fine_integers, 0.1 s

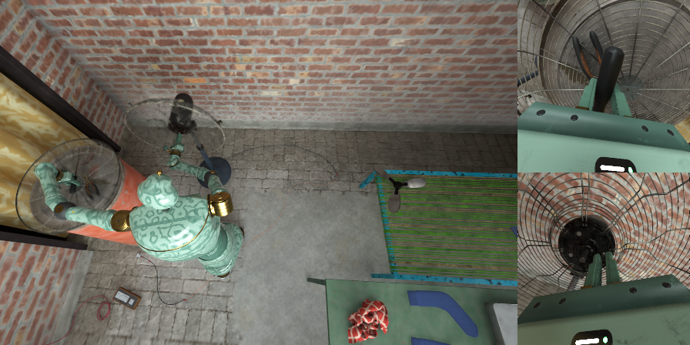R 651 32 1057, 98 -22 4, -19 -72 66, 9. L 402 684 1083, 0 0 -100, 1 100 0, 26. Base. Camera -298 -416 2359, 40 -3 -91, -17 -98 -4
65112,3186,105734,17527,4543,16846,890,40197,68390,108321,-152,-31377,47,2639,0,0,0

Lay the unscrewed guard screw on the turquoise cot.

64935,3248,105740,19673,347,19925,0,40196,68384,108365,-152,-31379,46,39,4,-1,-1
